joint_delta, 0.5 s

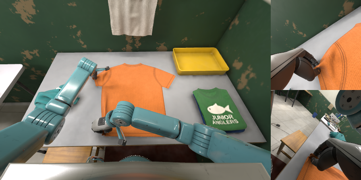R joints 35 3 -73 94 35 -62 -11, 284 146 13, 0 1 -100, 7 100 1, 1, tips 16 43 120, 20 58 124, 4 60 123. L joints 40 12 -25 66 -5 -68 51, 616 254 13, 0 0 -100, -88 -48 -1, 1, tips 17 -42 120, 20 -58 123, 4 -59 123. Torso joints 330. Base. Head 0 56. Camera 130 0 594, 56 0 -83, 0 -100 0

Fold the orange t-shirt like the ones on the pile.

R499507500504502499499499t502516494i499485495m500493499 L499500500498501499499499t501484495i499514496m501508498 B500500500
